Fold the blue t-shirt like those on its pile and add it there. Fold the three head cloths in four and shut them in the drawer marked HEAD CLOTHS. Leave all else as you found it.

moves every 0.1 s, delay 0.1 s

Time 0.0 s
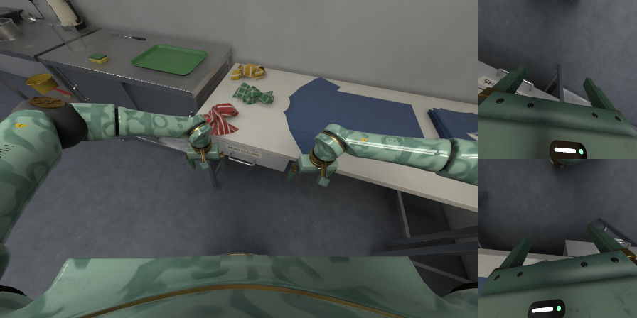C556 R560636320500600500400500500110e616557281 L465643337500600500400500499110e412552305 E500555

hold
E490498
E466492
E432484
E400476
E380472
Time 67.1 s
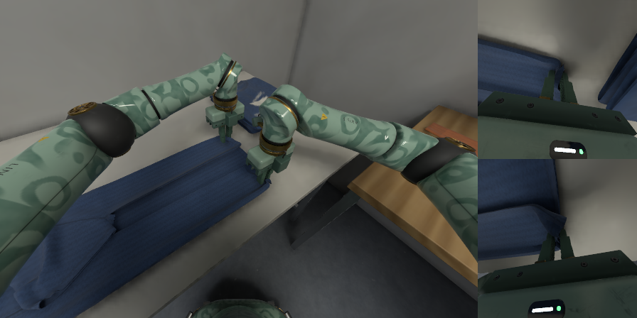C550 R515598313493600496582508557009e586558296 L485598354494600496582508557013e439546304 E500550

R500503500500500499500
L500503500
hold
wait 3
R501503500500500500495 L500503500500500500494
R501503500500500500495 L500503500500500500494
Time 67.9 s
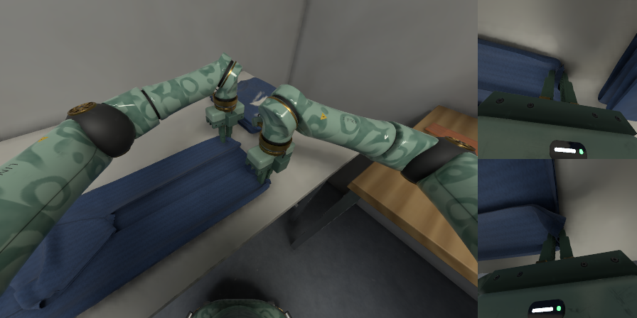C550 R515598313494600496582507557007e586557296 L485598354494600496582507557012e439546304 E500550

R500503500
hold
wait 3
R498495499501500498500 L499496500501500498500
R496486497501500496500 L497487499502500497500
R493475495502500495490 L493476497503500495500
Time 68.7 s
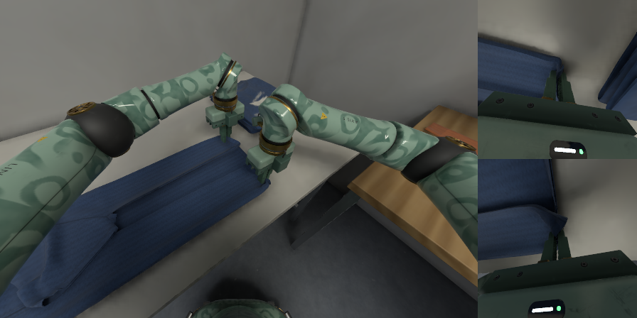C550 R514596312495600497582505557005e585555297 L485596353495600497582506557006e436545303 E500550

R491467493504500494500 L491467494504500494500
R489464491504500494500 L489464492504500494500
R487465491504500494500e480462508 L488465491504500494500
R487466490503500494500 L487466491504500494500
R486466489503500494500 L486466490504500494500
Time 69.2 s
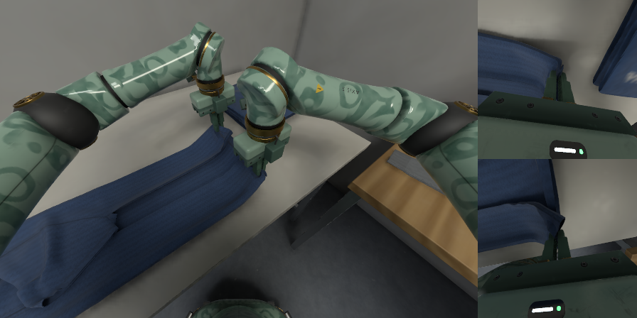C550 R509579309506600504582493557004e575537302 L479580350506600504582493557006e421539302 E500550

R485468488504500494500 L484467488503500494500
R483469488504500494500e474460499 L483468488503500494500
R482469487505500494500e471459496 L481469487504500494500
R481470486505500493500e469467495 L480470486504500494490
R480472485504500493500e468471493 L479472485504500494500
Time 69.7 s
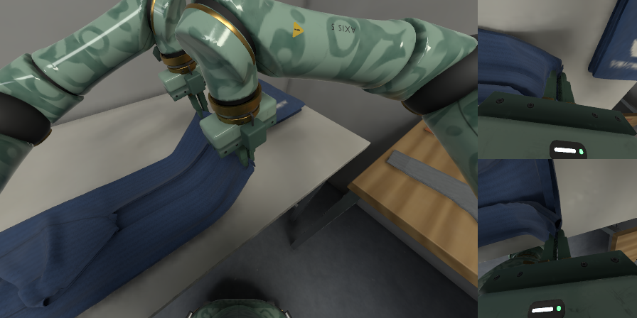C550 R500562303517598511580480556004e560518301 L470563344517598512580479556006e405535297 E500550

R479475485504500494500e469468489 L479474485504500494500
R482480486504500495500e474469487 L482479487503500495500
R487486489503500497500 L487485490502501496500e485501491
R494493495 L494492495
R499498500500500499500
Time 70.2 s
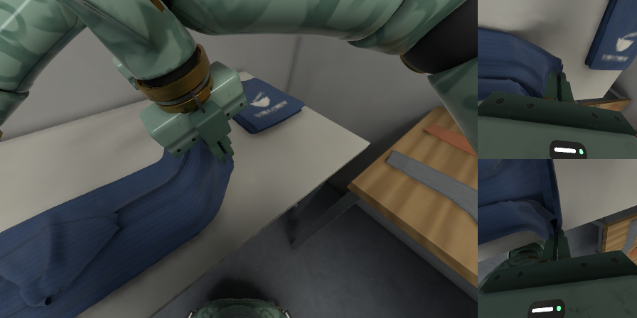C550 R491552296525595517578469554004e548506297 L461552338526595518578469554005e395535293 E500550

hold
R500499498
hold
hold
hold
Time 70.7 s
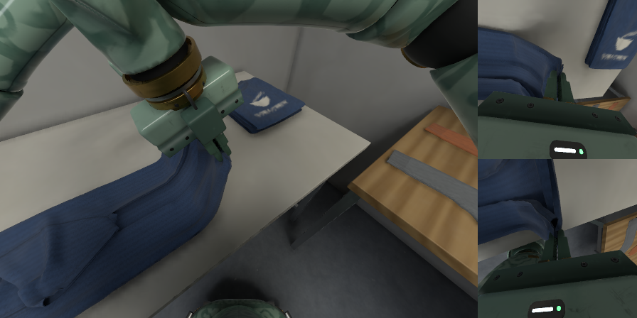C550 R491551296526595517578469554004e548505296 L461552337526595517578469554005e395534292 E500550

L500500500
hold
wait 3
B499501500
B497505500
B493510500
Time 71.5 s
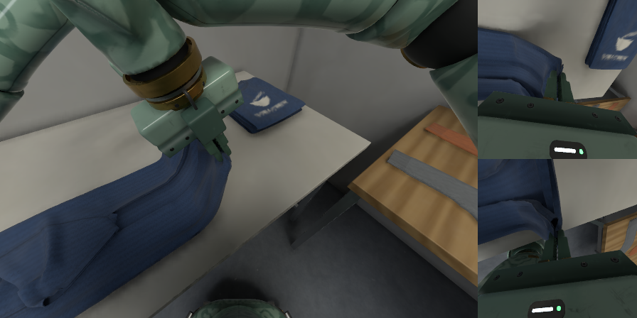C550 R491551296526595517578469554004e547505296 L461552337525595517578469554005e395535292 E500550

B489515500
B486520500
B483525500
B479529500
B476533500
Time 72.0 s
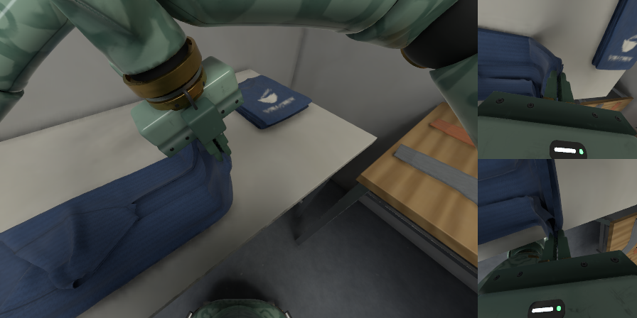C550 R491551296526595517578469554004e548505296 L461552337526595517578469554005e395535292 E500550

L500499498 B474537500
B472540500
B470542500
B469544500
B469545500
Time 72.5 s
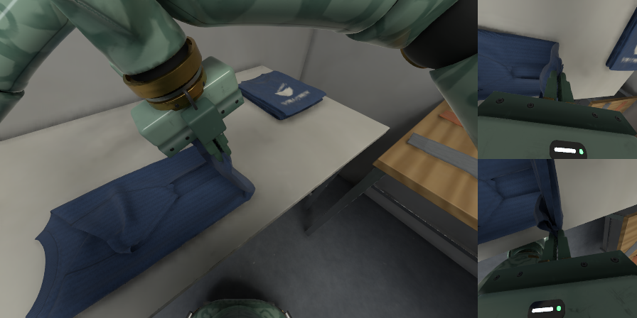C550 R491551296526595517578469554004e548505296 L461552337526595517578469554005e395535292 E500550

B468545500
B468545500
B468545500
B469543500
B471541500
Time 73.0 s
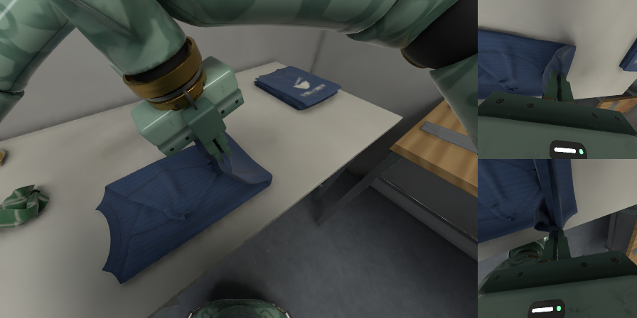C550 R491551296526595517578469554004e548505296 L461552337526595517578469554005e396535292 E500550

B473538500
B476535500
B478531500
B481527500
B484523500
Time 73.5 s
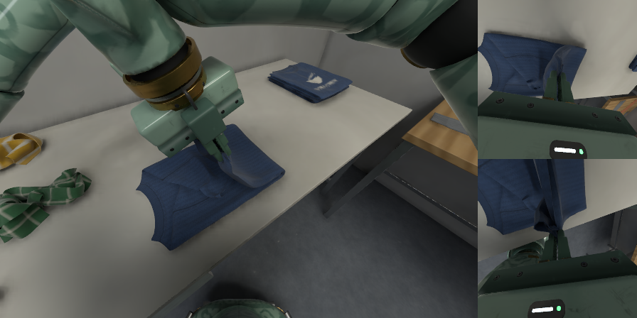C550 R491551296526595517578469554004e548505296 L461552337526595517578469554005e396535292 E500550

B487518500
B491513500
B495507500
hold
hold
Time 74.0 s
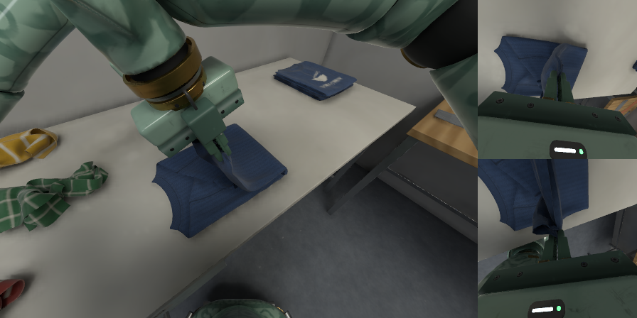C550 R491551296526595517578469554004e548505296 L461552337526595517578469554005e396535292 E500550

hold
hold
hold
hold
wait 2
R496504497 L496504497
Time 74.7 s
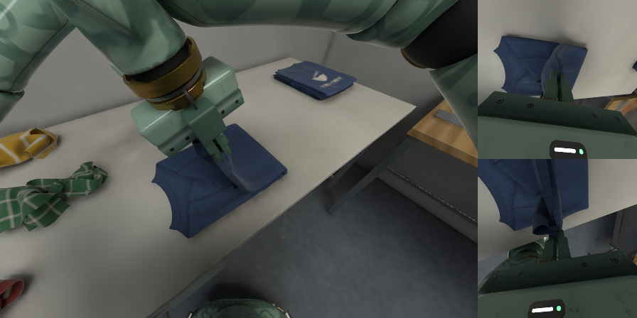C550 R491551296526595517578469554004e548505296 L461552337526595517578469554005e396535292 E500550

R491509494 L492509494
R486515491 L486514490501500499500
R483520490 L483518488501500498500
R482523489 L483522488501499498500
R483524489 L484524489
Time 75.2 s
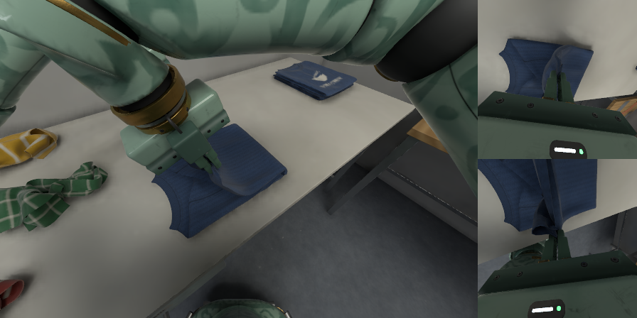C550 R484559292526595517578469554004e539512297 L455559333527594519578467554005e387542286 E500550

R485525490501500501500 L485525489501500499500
R486526490 L486525490501500498500
R487527491 L488526491501500498500
R489528492 L489527492501500498500
R491528493e489524501 L490529492502500498500
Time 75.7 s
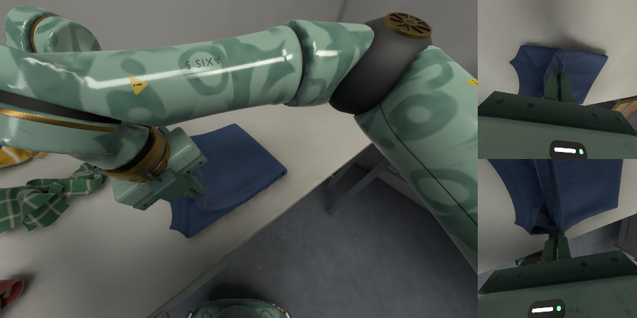C550 R477573288526595518578469554004e531522297 L448573328530593521576464553005e378552276 E500550

R492528493 L491529493502500498500
R493529495 L493529494502500498500
R494528496 L495528496502500497500
R496523497 L497523497
R498517498 L498517498501500498500
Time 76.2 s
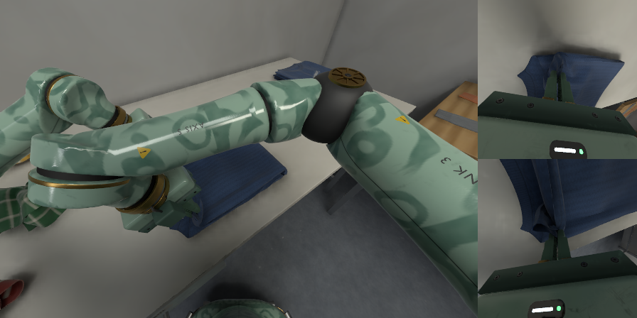C550 R473589285526595518578469554004e527533297 L444589326534591523575459552005e373560266 E500550

R499509499 L499509499
hold
hold
hold
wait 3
R497499497498500502540 L496499496498499503540
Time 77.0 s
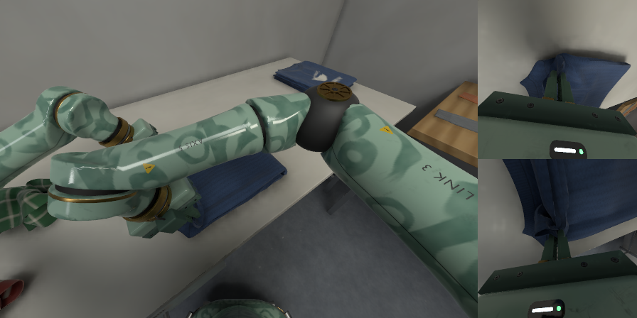C550 R472592285525595518578469554004e526535297 L443592325535591524574458552005e373561265 E500550

R492499494496500505500 L491499493496499506500
R486500490495500507500 L486500489495500509500
R482500487494500509500 L482500487493500511500
R480501485494500509500 L480501485492500511500
R481500486494500509500 L481501486492500511500
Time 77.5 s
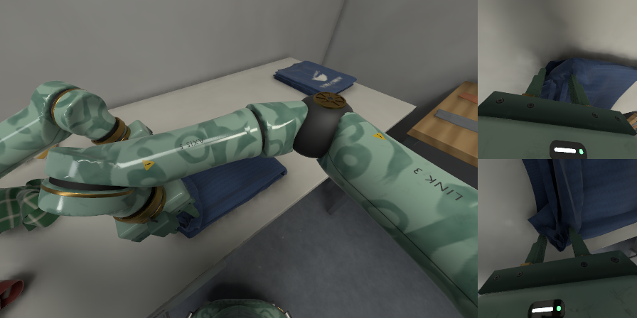C550 R466592280514598510581483556044e526541297 L437592321522596516579473555045e372555266 E500550

R485497489494500509500 L485497489492500511500
R491493493494500508500e506514501 L491492493492500511500
R497487497496500506500 L497486497494500509500
R500481499 L500481499496500506500
R502479500 L501478500497500504500
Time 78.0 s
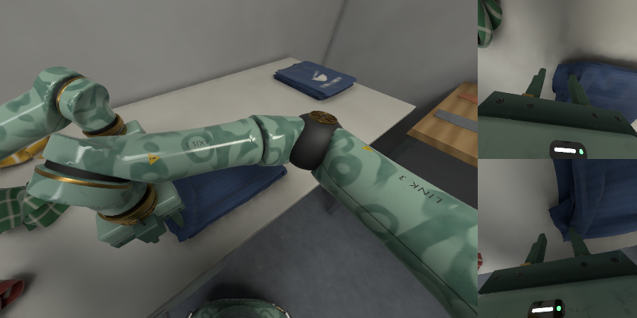C550 R460588277501600501582499557044e527544297 L431588317504600503582495558045e374549271 E500550

R502479501499500501500 L503479501498501503500
R503483501 L503483501499500502500
R502487501 L502488501499500502500
L501493500
R500498500 L501497500
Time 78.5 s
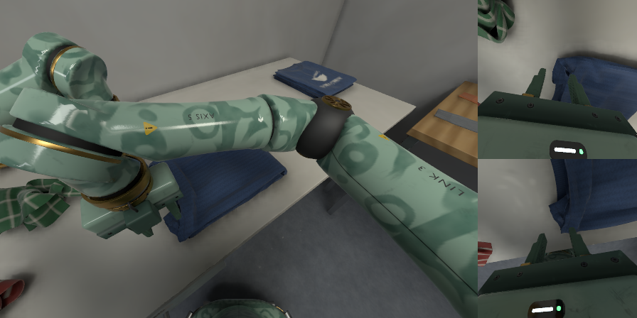C550 R461580277500600500582500557044e528539298 L432580317500600500582500557045e377544276 E500550

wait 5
R500499499 L500499499
hold
hold
R500500499
hold
R501501500501500500526 L500501500500500500525
R502504501 L502504501501500499500
